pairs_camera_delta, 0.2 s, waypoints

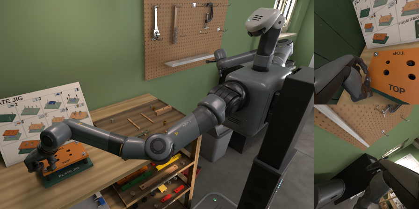R 478 -253 1455, 29 72 64, 28 -70 66, 96, tips 17 -13 122, 29 106 123, 6 107 125, -18 107 121. L -446 259 774, -1 87 49, 99 7 -10, 9, tips 18 -29 108, 25 -64 109, 6 -44 75, -13 -40 67. Base. Camera 687, 1 -87 -49

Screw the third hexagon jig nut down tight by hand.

R: thumb thumb_x=+0 thumb_y=+0 thumb_z=+0 index index_x=+0 index_y=+0 index_z=+0 middle middle_x=+0 middle_y=+0 middle_z=+0 ring ring_x=+0 ring_y=+0 ring_z=+0 | L: position x=+0 y=+0 z=+0 rotation rx=-0.1 ry=+0.1 rz=+0.2 grip=-6 thumb thumb_x=+0 thumb_y=-4 thumb_z=+0 index index_x=+0 index_y=+5 index_z=+0 middle middle_x=+0 middle_y=+0 middle_z=+0 ring ring_x=+0 ring_y=+0 ring_z=+0 | base forward=+0 left=+0 turn_left=+0.0
